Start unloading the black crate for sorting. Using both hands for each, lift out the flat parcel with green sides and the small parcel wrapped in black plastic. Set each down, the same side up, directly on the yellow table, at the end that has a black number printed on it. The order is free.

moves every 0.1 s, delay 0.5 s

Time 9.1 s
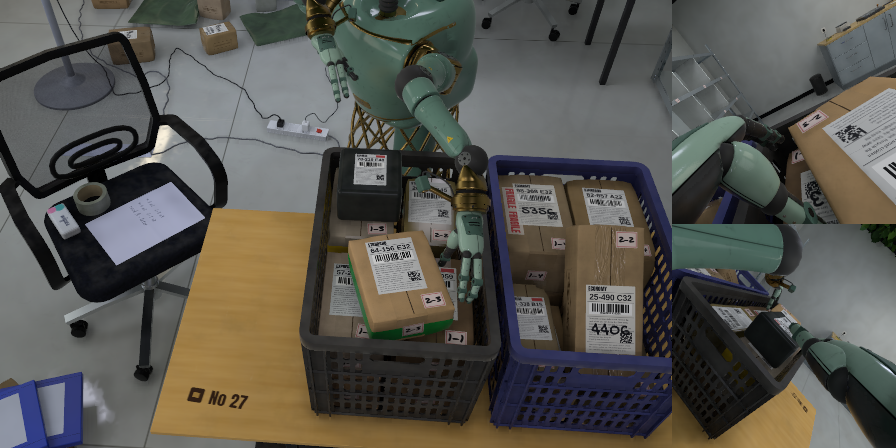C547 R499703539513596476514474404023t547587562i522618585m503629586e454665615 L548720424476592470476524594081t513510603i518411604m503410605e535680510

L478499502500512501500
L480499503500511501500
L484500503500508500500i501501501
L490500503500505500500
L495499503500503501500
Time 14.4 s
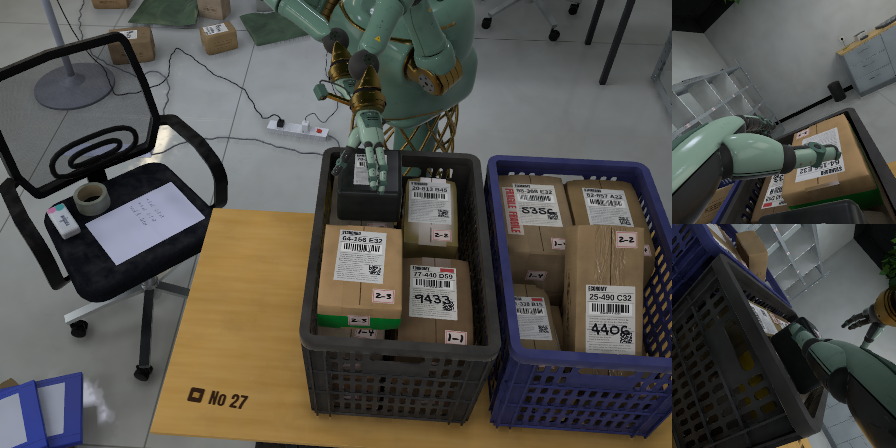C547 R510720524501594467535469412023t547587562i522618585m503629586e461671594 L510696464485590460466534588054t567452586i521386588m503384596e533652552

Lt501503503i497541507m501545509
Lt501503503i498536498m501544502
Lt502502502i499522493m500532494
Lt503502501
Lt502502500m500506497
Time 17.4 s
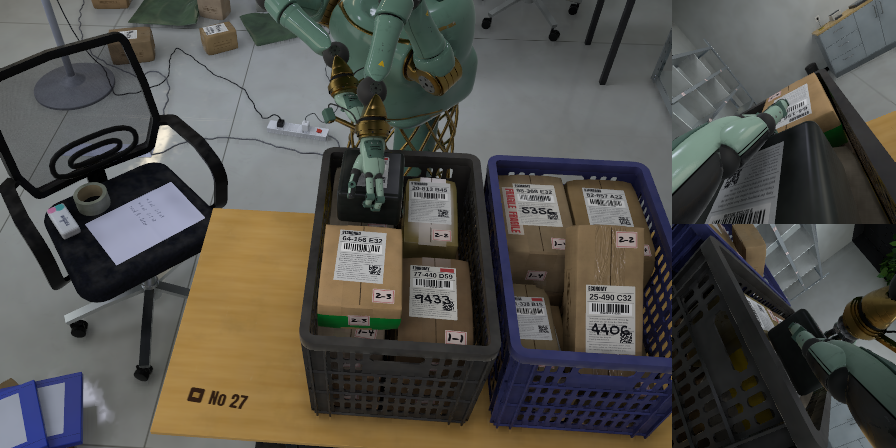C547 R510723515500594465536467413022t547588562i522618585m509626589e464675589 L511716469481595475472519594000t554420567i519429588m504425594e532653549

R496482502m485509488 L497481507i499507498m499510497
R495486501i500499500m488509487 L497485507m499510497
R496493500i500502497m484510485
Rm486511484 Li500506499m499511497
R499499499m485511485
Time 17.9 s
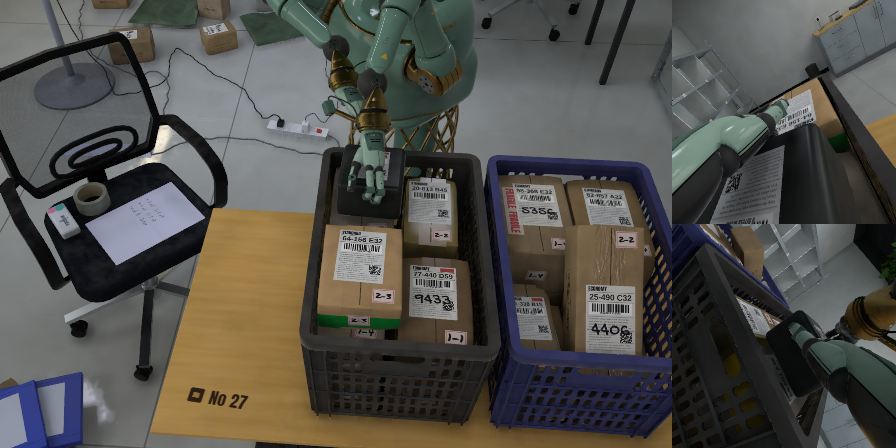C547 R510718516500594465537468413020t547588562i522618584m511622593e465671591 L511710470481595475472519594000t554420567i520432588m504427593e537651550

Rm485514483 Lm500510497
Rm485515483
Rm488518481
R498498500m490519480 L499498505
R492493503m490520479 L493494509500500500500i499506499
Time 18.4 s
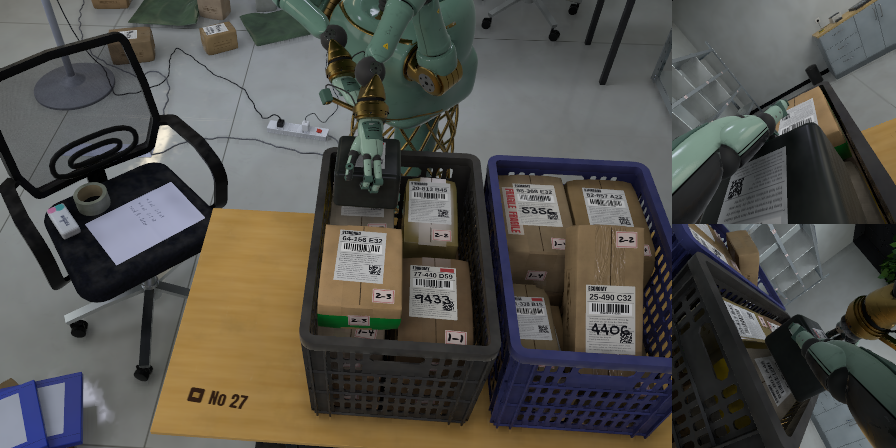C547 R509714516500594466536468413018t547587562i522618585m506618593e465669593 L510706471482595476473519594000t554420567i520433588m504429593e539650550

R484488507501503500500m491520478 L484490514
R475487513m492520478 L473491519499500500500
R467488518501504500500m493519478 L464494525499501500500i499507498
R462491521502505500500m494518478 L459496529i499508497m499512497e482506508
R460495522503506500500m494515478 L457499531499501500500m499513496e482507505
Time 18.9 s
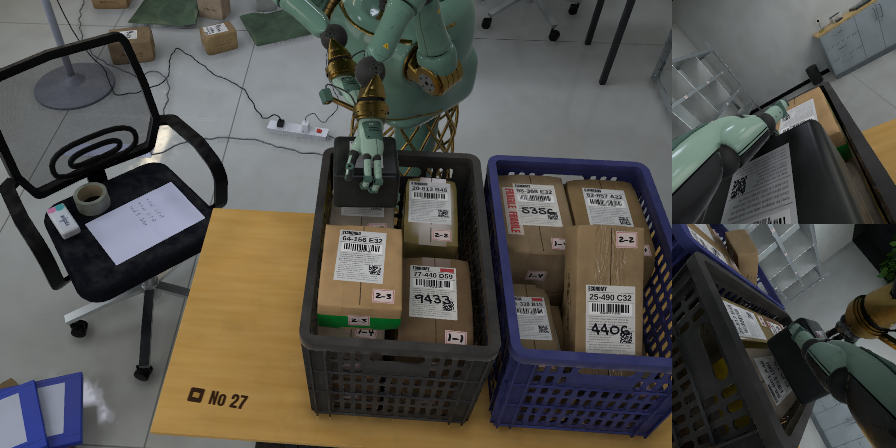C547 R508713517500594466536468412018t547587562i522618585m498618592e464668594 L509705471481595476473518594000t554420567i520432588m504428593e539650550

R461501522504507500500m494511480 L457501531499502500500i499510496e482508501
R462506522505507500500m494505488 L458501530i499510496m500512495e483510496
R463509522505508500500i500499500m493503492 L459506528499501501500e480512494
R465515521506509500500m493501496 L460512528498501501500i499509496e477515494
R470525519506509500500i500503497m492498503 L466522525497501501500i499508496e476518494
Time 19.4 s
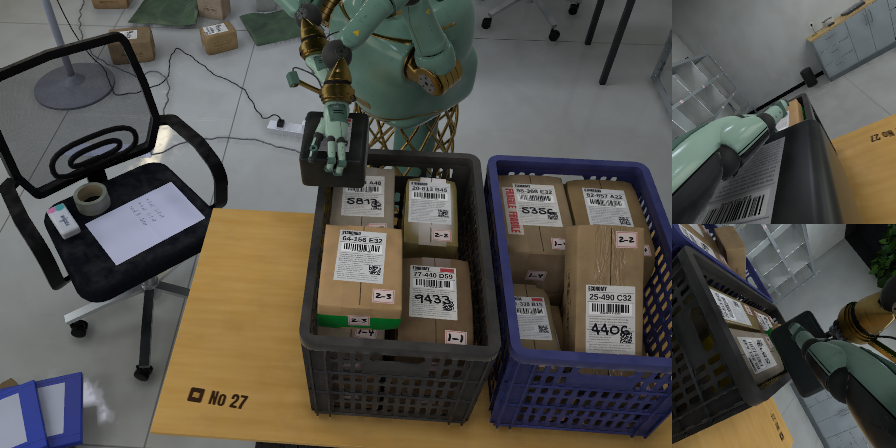C547 R490707528499593464532466412028t547588562i522618584m502638573e453668610 L489703482481595476475519595000t554420567i520430589m504428594e532652553

R476534515506508500500m491496509 L472532521e476521493
R483542510507507500500m490494511 L480539517i499507496m500509496e478522492
R489548506m490493513 L488544512e480522490
R494551502506504500500i500500499m490492514 L494547509m500508496e482523488
R497553500m490491515 L498547508e483526487
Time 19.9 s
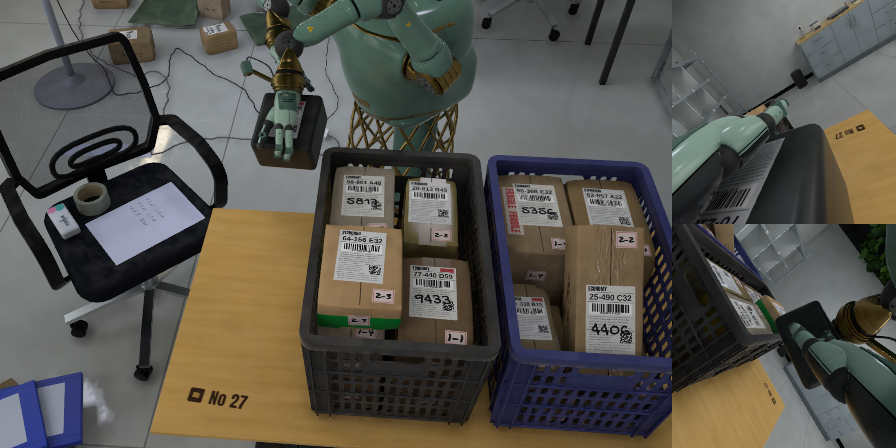C547 R471713541495593465523466409029t547588562i522616587m505642562e444675627 L467709495481596479479517596000t554420567i519433588m504431593e522659548

R499554500m489490516 L500547507e484528488
R500555499507503499500i500499500m489489517 L500547507m500507496e484531489
R500555499i501503497m490488518 L501546507e484534492
R500554498m491487518 L502546507499499501500e486537493
R501551498m492487516 L502544507e488537496
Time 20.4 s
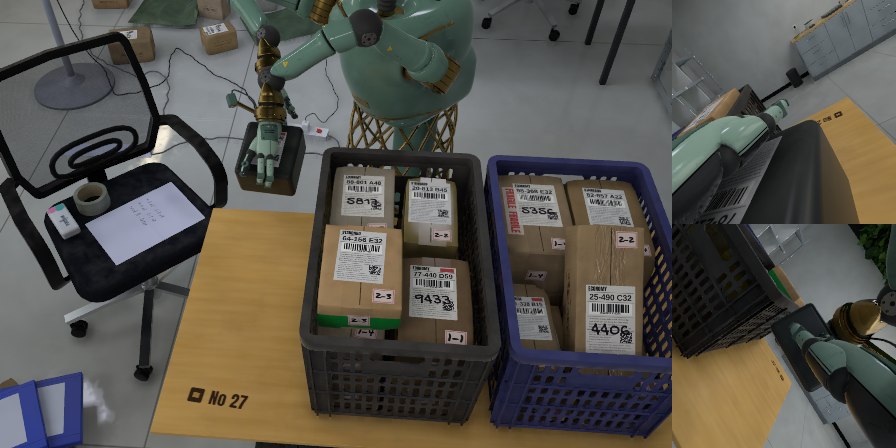C547 R464737545493593465519467408029t547588562i522619584m505640568e438691629 L459735498481596478479518596000t554420567i519433588m504431593e512671540

R501547497i500500499m492488513 L502541507i500509496e491538495
R502539496i500500499m494491507 L502534507e493534498
R503530497m495500499 L503528504e494529502
R502522498i500499500m498508494 L502522504m500506498e497523503
R502515499i500503496m498512492 L502517503m500504499e498521501
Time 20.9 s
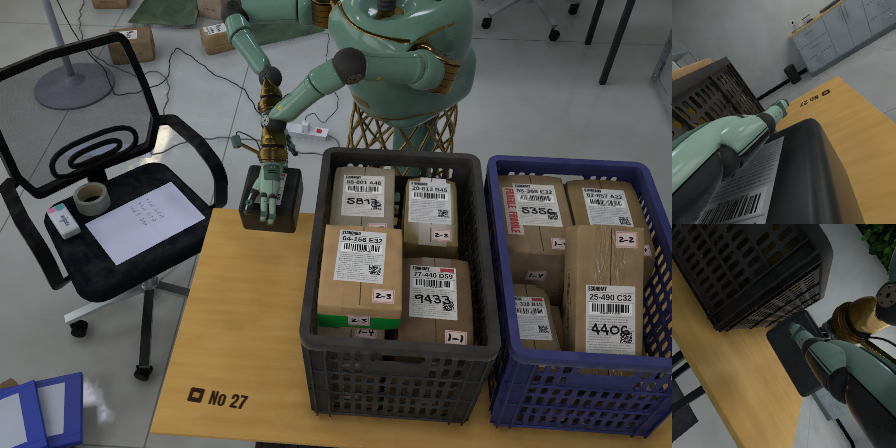C547 R464765546493594466518468407023t547588562i523620583m501626589e437712628 L459761499480595478478518596000t554420567i519431588m504429593e506689534

R502513500m500514490 L502513504i499503500m499503500e499518499
R501512498m504518486 L502510503i499503500m499503500e500514499
R500509498m505519484e501502492 Li499503500m499503500e500510500
Rm506518485 Lm500503500
Ri500500499m505518483
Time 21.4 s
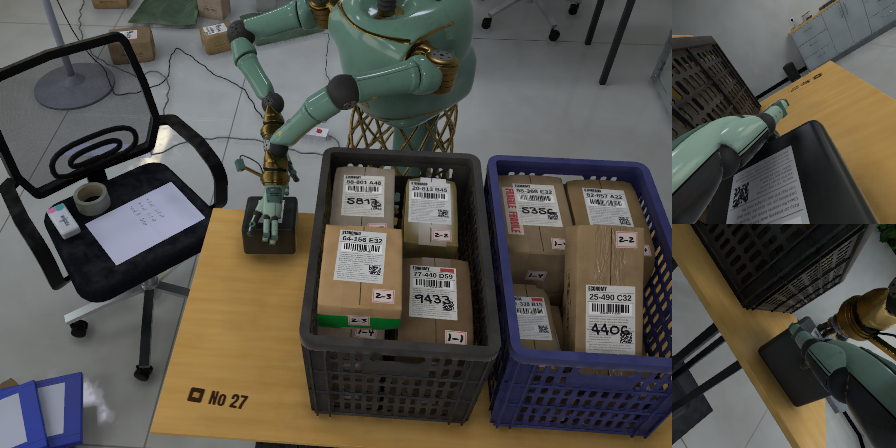C547 R464780546493595469516471406015t547587562i522620583m495610601e440722626 L459776499480595476478519596000t554420567i520435586m504432591e504702533

Rm503517483 L502500505i500505499
Ri500500499m503516481 Li500506499
Ri500500499m500516481
Ri501503496m498516480
Rm497513482 Li499507498m499508498
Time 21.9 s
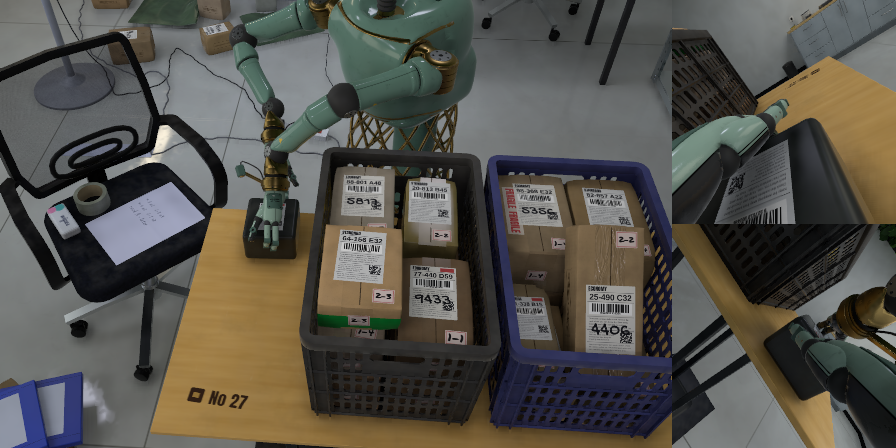C547 R463783546493595470516471405019t547587562i522619584m502619595e440725626 L459778499480595477478519596000t554420567i519431588m504429593e504704532

Rm494511484 L503500505
Ri500503496m490509487
Rm483505493 Li499507498m500508497
R500501498502503500500m481503497 Lm500508497
R500501498m480501498 Lm500508497
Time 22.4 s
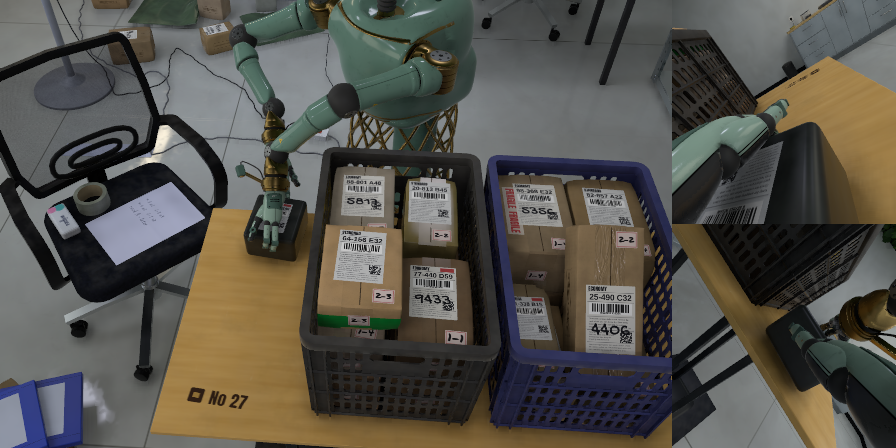C547 R464783546493595470518471406024t547588562i522617585m515630583e440724626 L458778499480595477478519596000t554420567i520431589m504427594e504704532

Rm481498503 Li499507497
Rm481496505
Rm485497503 Lm499508497
Rm485496504
Rm485495503 Lm499508496
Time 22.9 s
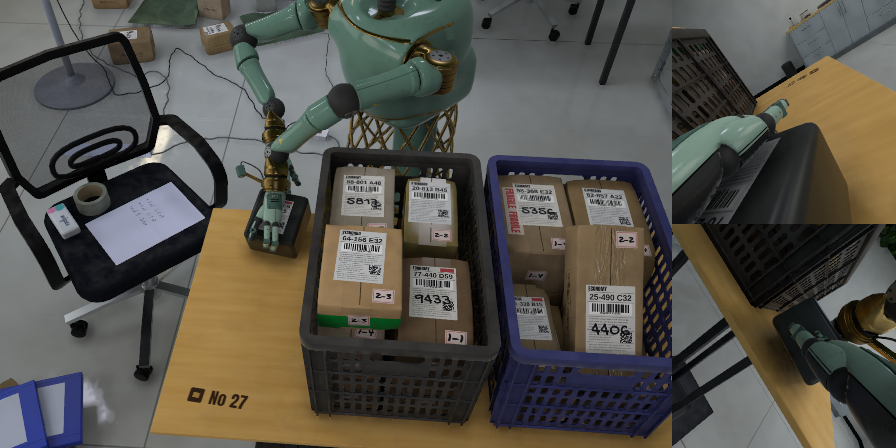C547 R464783546493595468518470406028t547588562i522618584m513638572e440725626 L458779499480595477479518596000t554420567i519432589m504429594e504705532

Rm484495503
Rm485496501 Li499509496m500509496
Rm489499497
Rm494505493 Li500509497
Rm498512490
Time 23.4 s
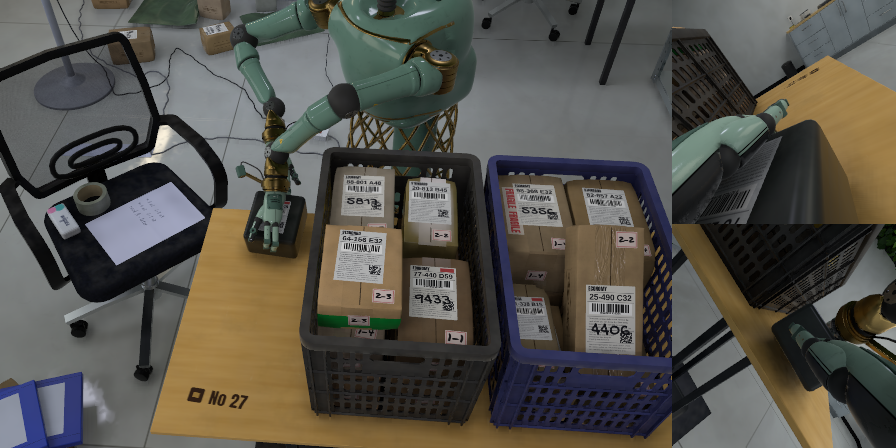C547 R464783546493594467518469407026t547588562i522618584m505633581e441725627 L459779499480595477478519596000t554420567i519431589m504428594e504705532

Rm496514489
R500500499m500517486 L502499503m500505499
R497503502m503518484 L501498499i500506499
R497506505m505517484 L501493494m500504499
R501508505m505515484 L502482492m500503500
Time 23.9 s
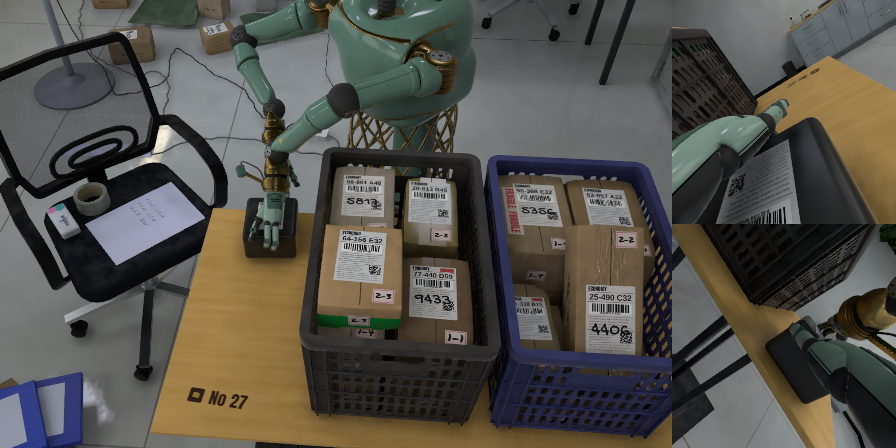C547 R464783546493595470516471406017t547588562i522618584m493615593e440725626 L459778499480595477478519596000t554420567i519434587m504431592e504704532

R504507501m504509488 L502473492i499503500m500501500
R503504492500501500500m505501499 L502473495499499500500i500499501m500497501
R501501483500502500500m502498504 L503476498500498500500i500495502m500495502
R499501476500502500500m504495508 L502475499502496500500i500494501
R498501471499502500500m503495507 L501472499502495500500m500497501
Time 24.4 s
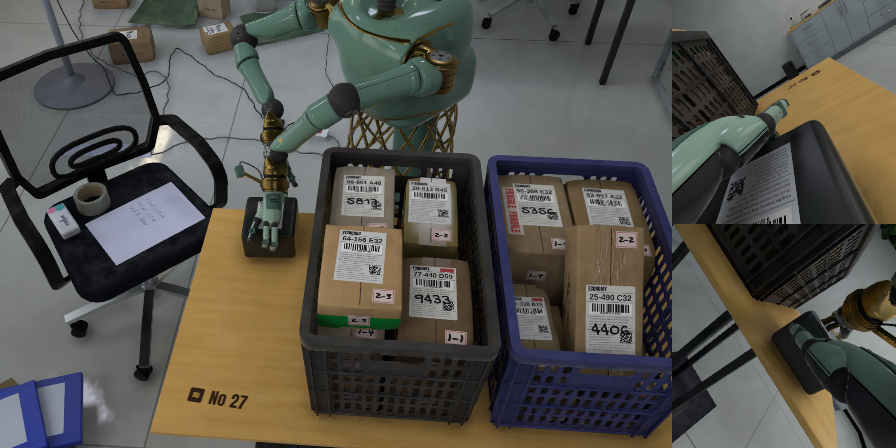C547 R463786548493595470516472405025t547587562i522618584m497632581e441726627 L458775497480595477478519596000t554420567i519438586m504435591e505701531

R497500469499503500500 L502469499502495499500
R498499468499504501500 L503466500503495499500e506487497
R498499468499503501500m500499501 L504464501503494500500
R498500468499503501500 L506464501502494500500
R498500469498503501500 L507465502502495499500
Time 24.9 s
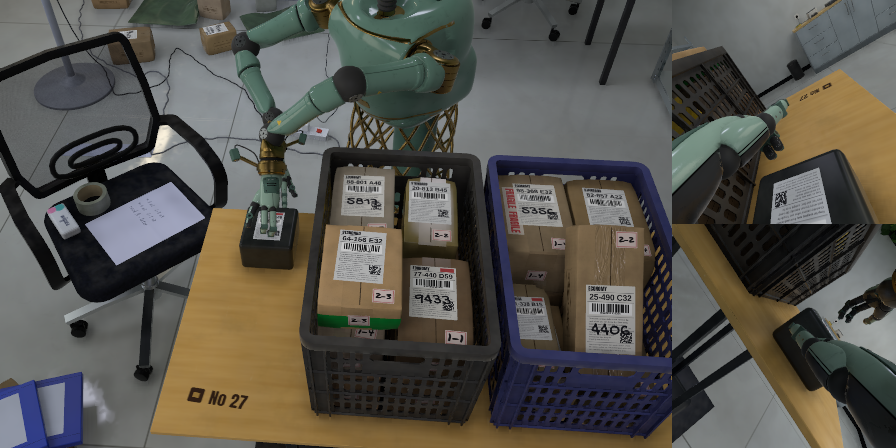C547 R462787538492595470513471405025t547588562i522619584m503631583e442727618 L458760495481596477473517595000t554420567i519434588m504430593e507691530

R497499469498503500500 L509466503503495499500
R497500469499503500500 L511467504503495500500
R498501471499503501500 L512471504502495500500
R498500475499503501500 L513476504502495499500e506493498
R498500479499502500500 L513480504502496499500
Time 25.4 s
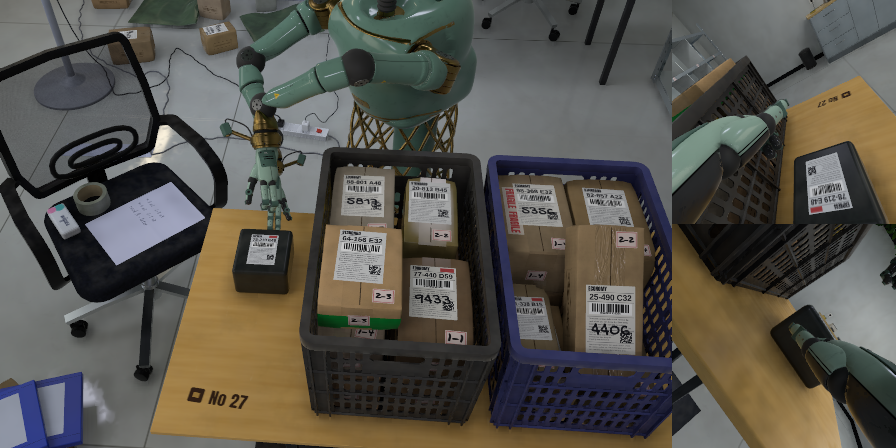C547 R460788519490595469507470405024t547588562i522619584m504628586e448728602 L460740496485597480464513592000t554420567i519433588m504430593e511681530

R499500483499502500500 L511485504501497499500
R500499489499502501500 L513485505501497500500
R501498500 L522479508502495500500
R501497511 L532474511503493499500
R502494520e477504521 L537477514504493499500
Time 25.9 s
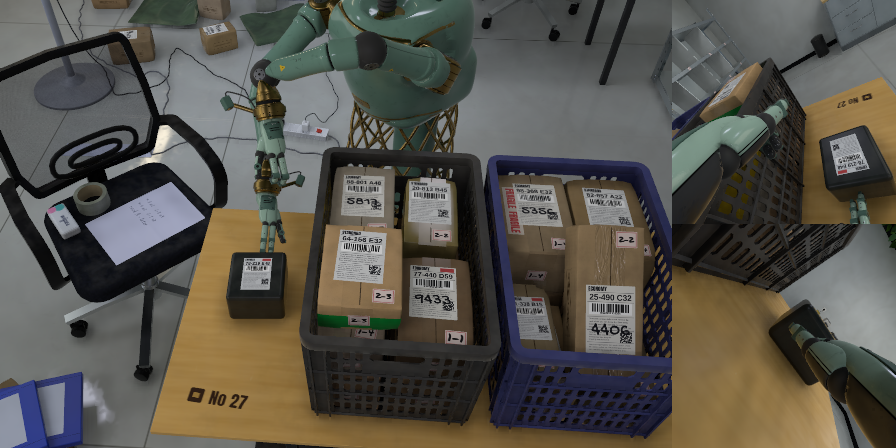C547 R458788503488594469502469405024t547588562i522619584m504628586e460726587 L466725497487598484455509589000t554420567i519433588m504430593e517672530

R502489526499500500500 L538483515504493499500
R502482528 L538489514503492498500e524489495
R502478526 L536497512504492498500e521494494
R502479522 L529508509504492499500e514498494
R502484516 L520513506504492499500e505502494
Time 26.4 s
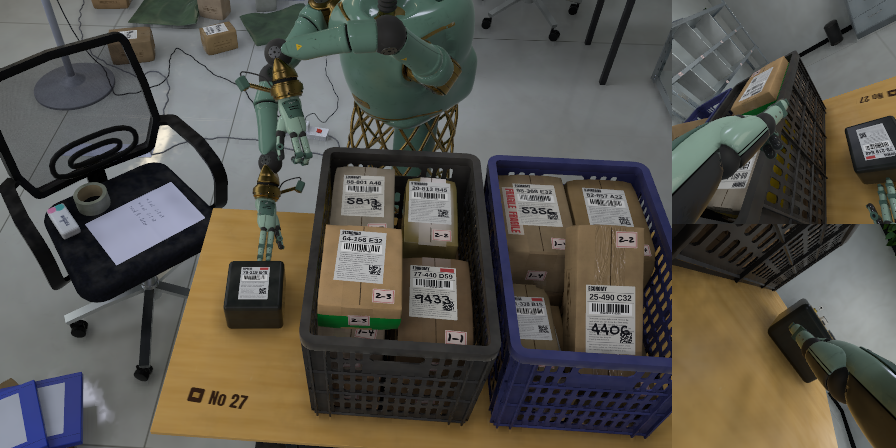C547 R458787503487594468501468405024t547588562i522619584m504628586e459727588 L480713502489599487447505585000t554420567i519433588m504430593e528662531

R501492508 L510509504
hold
L501500501
hold
hold
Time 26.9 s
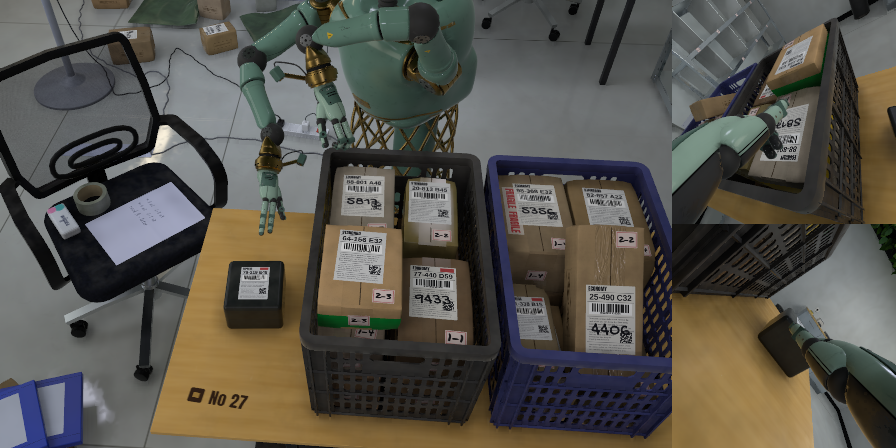C547 R459776516487594467501467406024t547588562i522619584m504628586e447723601 L496713507491599492435500576000t554420567i519433588m504430593e539658528

hold
R502499501
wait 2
R506492509497498498500 L499506502502497502500
R511483516494495496500 L497512502504495503500
R513478517493494496500 L498520502503496503500
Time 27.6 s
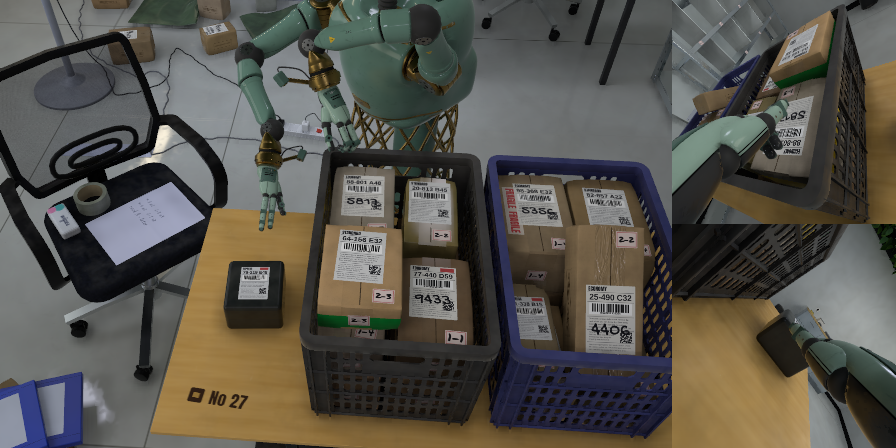C547 R459776516487594468501468405024t547588562i522619584m504628586e446722601 L497714508492599493435500576000t554420567i519433588m504430593e540658528

R514476515492493495500 L499525502501498502500
R513478511493494495500 L498519505
R511480507495495496500 L496510508
R509480505496496496500 L495505510e491505499
R509479504496496495500 L495503511
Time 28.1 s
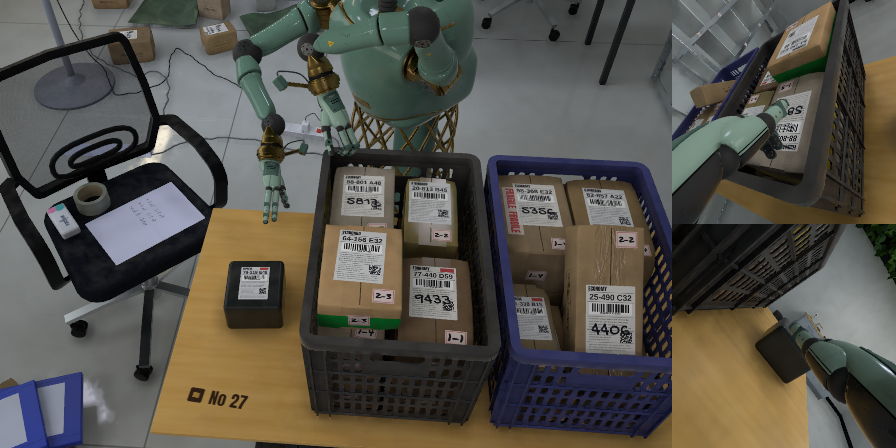C547 R462771520492592462504462408024t547588562i522619584m504628586e443721607 L496718508489599496431495572000t554420567i519433588m504430593e538660526

R509478503496496495500 L496501511501501501500
R508477502497497496500 L496500511502501502500
R508477502498497495500 L496499511503501502500
R506478503499498495500e498487500 L495499513503501502500i501502500
R502478505500499495500e498487501 L494499516502502502500m499505499
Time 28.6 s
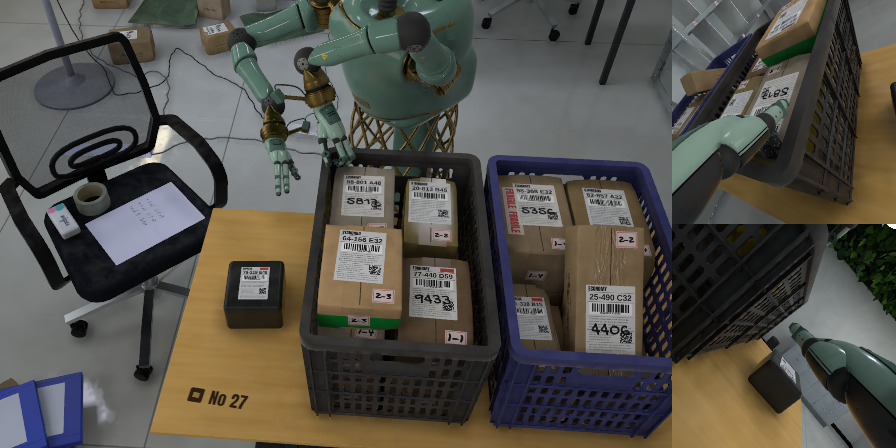C547 R469758524504587452509452413024t547588562i522619584m504628586e440718613 L494726511489599497430495572000t554420567i519433588m504430593e534662527

R500479508500500494500e498484501 L492499519502502502500i501505500
R499482510501501495500e499484499 L491500520502501501500i501507499m498510499
R498484511501501495500 L491500519502501501500i501508499m498511499
R498487510501500496500 L493500516502501502500i501509499m498512498
R499491508501500497500 L495500512502501502500i501509499m498513498
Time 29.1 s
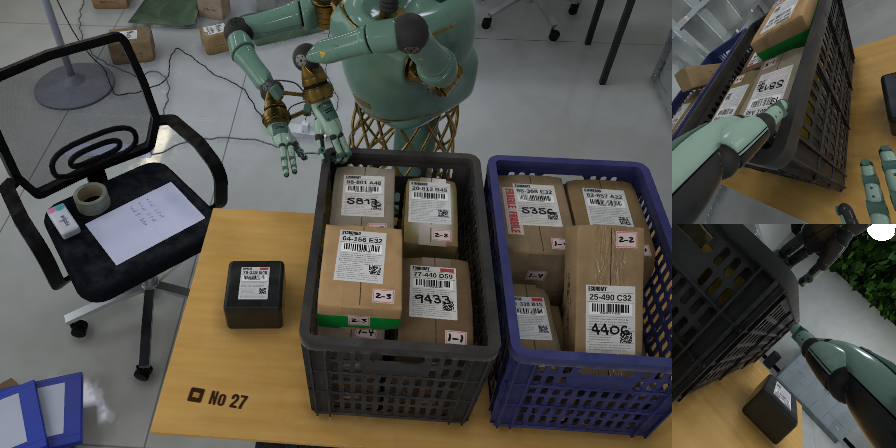C547 R473746523514585449509448415024t547588562i522619584m504628586e438711615 L492726515486599500432490573000t554420567i519428588m506423594e533661528

R500495504 Li501509498m497512498
L499499504m497511497
Lm497510497
hold
R500500504500500499500 Lm497509497
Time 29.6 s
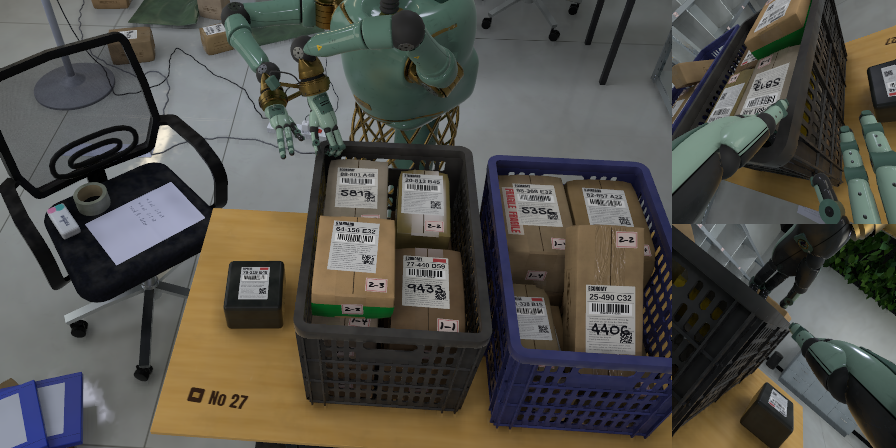C547 R473737527521584451504449414024t547588562i522619584m504628586e437703619 L489725521483599504435486574000t554420567i519430589m506426594e531661530

hold
L498499506
L497499508
L496499509i501504499
L496499510
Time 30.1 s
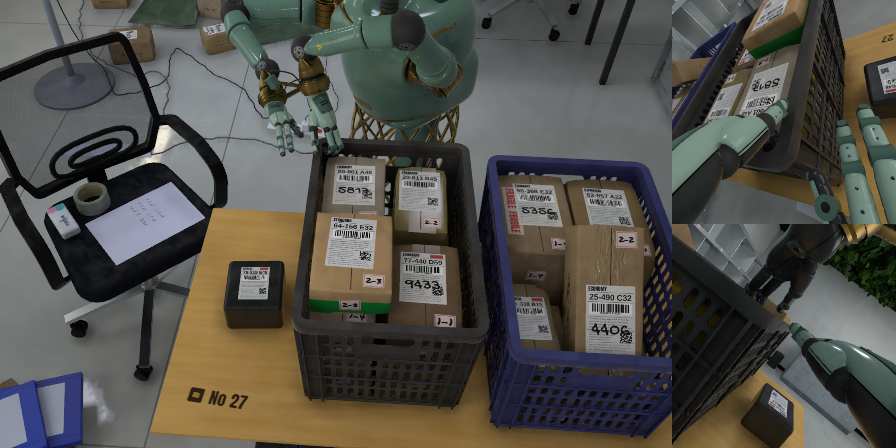C547 R473736527522584451503449414024t547588562i522619584m504628586e437703619 L489726521483598505435485574000t554420567i519433588m505429594e532661530

R501501500500501498500 L499498506
R503503494501502495500 L502496499
R508502487502502491500 L506489491500499500500i501503499
R514499481502503487500 L509479484i501502499m499505496
R519493478502504485500 L511472473497500500500i501501499e514499491
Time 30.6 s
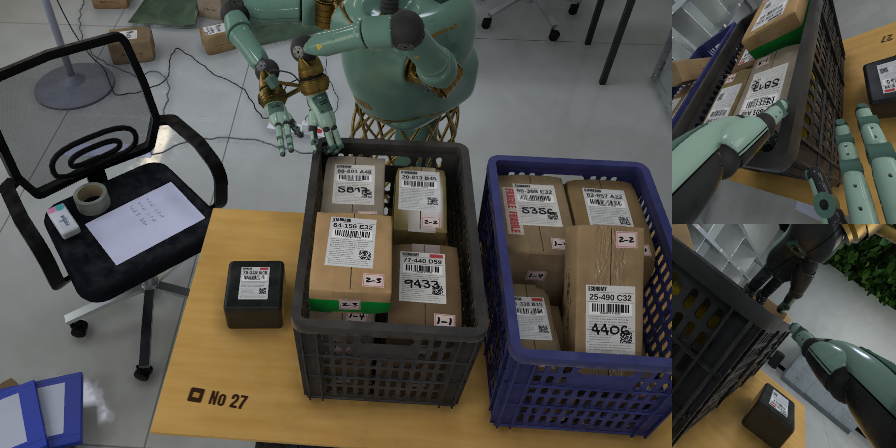C547 R473736527523584452503450414024t547588562i522619584m504628586e437703619 L488726522483598505435485574000t554420567i519433588m504429593e531660531

R524488476503504485500 L512476464493500501500i500497501m501495501e513501490
R523486477503504486500 L511482456490500502500i499496501m502493503e511502491
R521486481502503488500 L510489451490500502500m502493503e510504490
R518486486502503489500 L509493451490501501500e508506489
R518485489502503489500 L509495452490501501500e506508488
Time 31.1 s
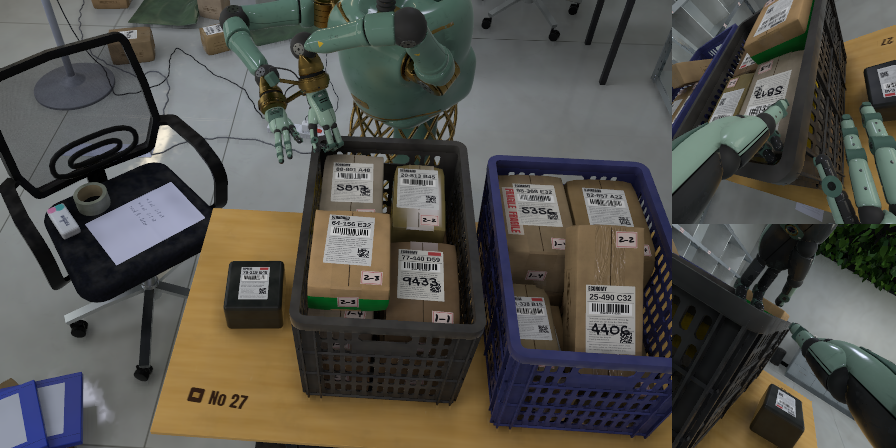C547 R477736521535581453491453412024t547588562i522619584m504628586e440705609 L490719518482598505435485574000t554420567i520437587m502437591e538659527

R519486490502502489500 L509497452489501501500e505509488
R521487489502502489500 L510497452489501500500e503510488
R523488488503502489500 L511497451489502500500
R523489488503502489500 L510498451488503500500
R522491489503502490500 L509498451488503500500
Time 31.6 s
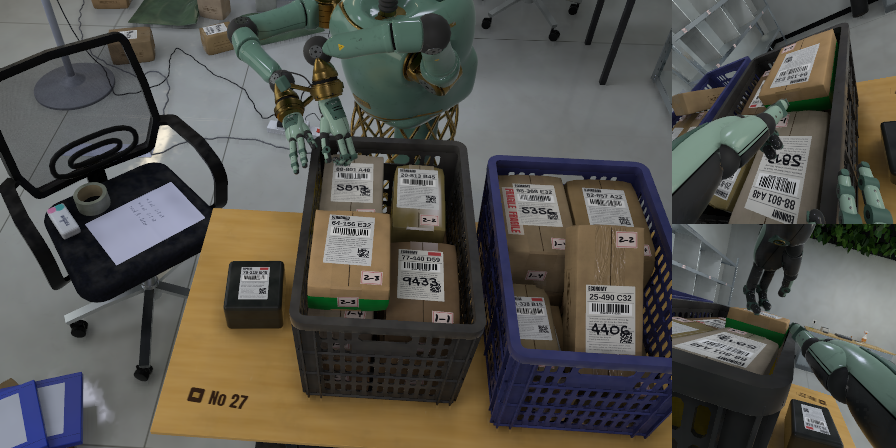C547 R489728510551573455475463411024t547588562i522619584m504628586e445704597 L495712491479597489436495576000t554420567i519433588m504430594e545661522

R520493490503502490500e515505484 L507497451488503499500
R517494491503502491500 L506498451488503499500
R514496492502502491500 L505498451489503499500
R512498492502502492500 L505499452490504499500
R511499492503501492500 L504500453490504499500
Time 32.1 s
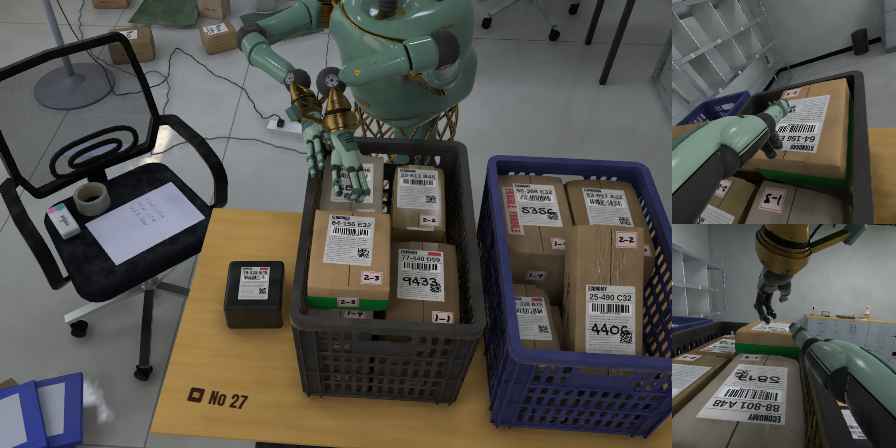C547 R502721502564564457464475410024t547588562i522619584m504628586e453703588 L501710462478593472438509578000t554420567i519433588m504430594e548666516

R510500493502501493500 L504502458490504499500
R508501494502502494500 L502503465490504499500
R506501494503501493500 L502505475491504499500
R504502494503501493500 L502507486491504499500
R503502496501501495500 L501506494492503499500
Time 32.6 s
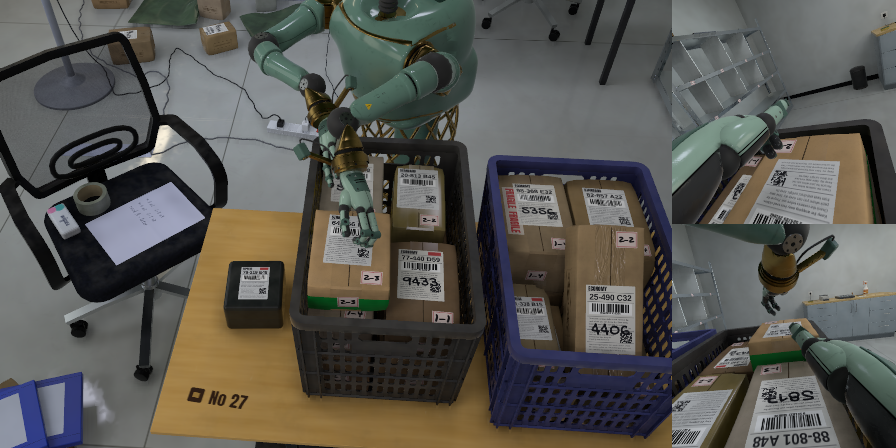C547 R510719496572555458458487410024t547588562i522619584m504628586e460705582 L504709433478587457443524579000t554420567i519433588m504430594e541677510

R502501500500501498500
L502501505
hold
hold
hold
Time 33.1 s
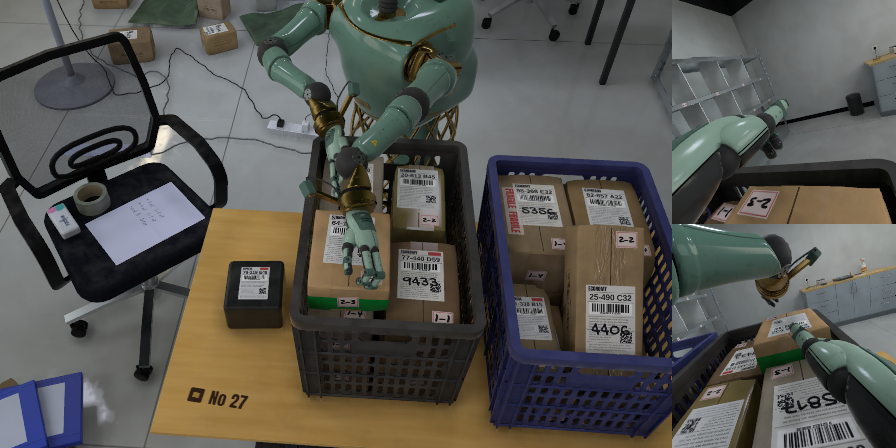C547 R514719490578547459455497411024t547588562i522619584m504628586e464706578 L505712416476580445450538578000t554420567i519433588m504430594e534690507

hold
R501500504
R501501505
hold
hold
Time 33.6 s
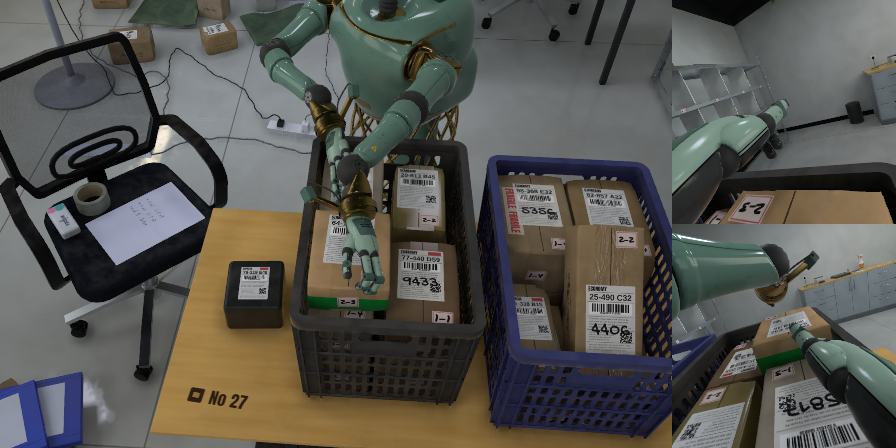C547 R514719490578547459454498411024t547588562i522619584m504628586e464706578 L505712415476579444450540577000t554420567i519433588m504430594e534690506

hold
R501500503500500499500 L502501507502502500500
R502500504 L502503508505504499500
R502499504500500499500 L502507509508507499500
R502499504500500498500 L502511511510509499500
R503500502500501496500 L503517510510509499500
R503501499500501496500 L503522509509508499500
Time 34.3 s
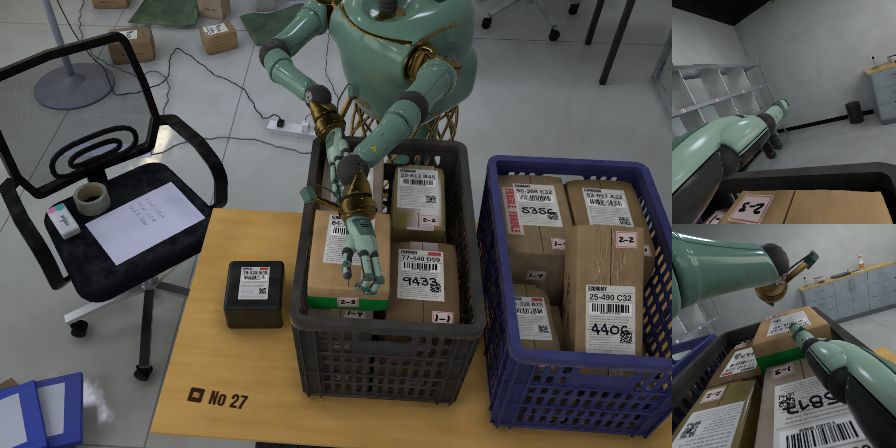C547 R514720490578546459454498411024t547588562i522619584m504628586e464706578 L505713415476580444450539577000t554420567i519433588m504430594e535690506

R501501496500501497500 L503518510506505499500
R500501494 L502511514503502500500
R501501493 L502505516502501500500
R501500493 L502501516
R501499495 L502499513500500500500
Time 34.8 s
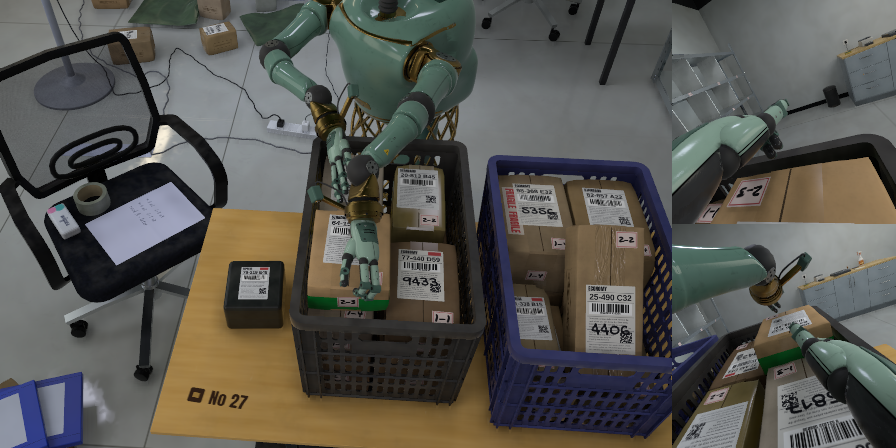C547 R515719490580543458454500411024t547588562i522619584m504628586e465708578 L505719418471588462463526589000t554420567i519433588m504430594e538692505

R501499497 L501499509
R501500499499500500500 L500500507
R502500500 L500500506m500502499
Li500504499
Rm503502498 Li500506499m500505498
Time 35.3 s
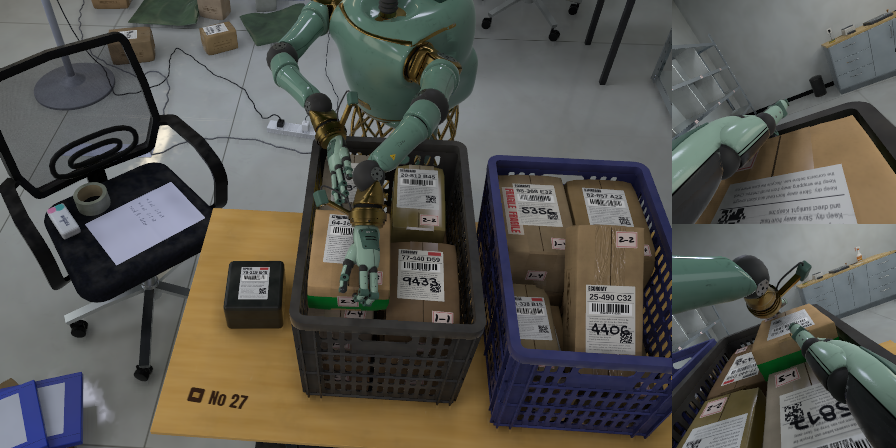C547 R515720484581541458453502412024t547588562i522619584m504628586e470706575 L505724423470590468467522592000t554420567i519432588m504429594e545685505

Rm504502498 L499499505i500507499m500506498
R503501505 Li500508499m500507498
Ri500500499m505501499 Li500509498m500508498
Li499510498m500509498
Rm506500500 Lm500509497
